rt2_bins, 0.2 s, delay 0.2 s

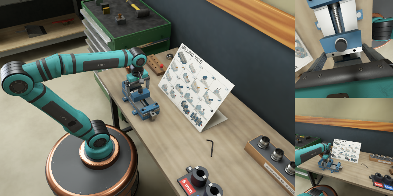R 336 -26 895, 0 -2 -100, -100 0 0, 110. Camera -142 -941 1842, 36 62 -70, 87 -50 1

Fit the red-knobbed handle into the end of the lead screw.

0 148 140 147 128 128 122 0
